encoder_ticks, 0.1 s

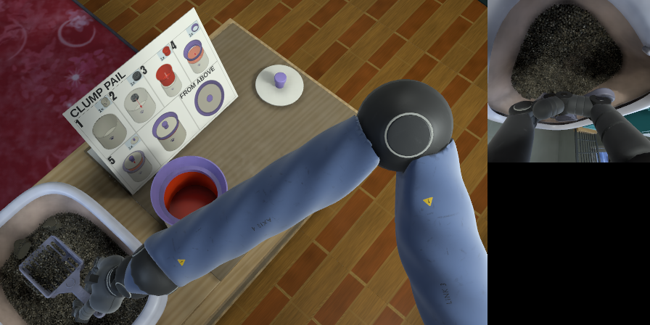R joints 128 17 -126 114 -31 -3 54, 771 138 145, 39 43 -82, -70 72 4, 0, tips 0 -4 166, 15 -28 117, -15 31 178. Torso joints 532. Base. Camera 444 -27 1173, 30 -26 -92, -65 -76 0
3499,2245,617,3348,1699,2011,2662,0,0,-4,166,15,-28,117,-15,31,178,532,0,0,2048

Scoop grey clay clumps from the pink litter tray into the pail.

3493,2203,633,3330,1693,2004,2692,0,0,3,162,15,-25,120,-15,14,173,532,0,0,2051
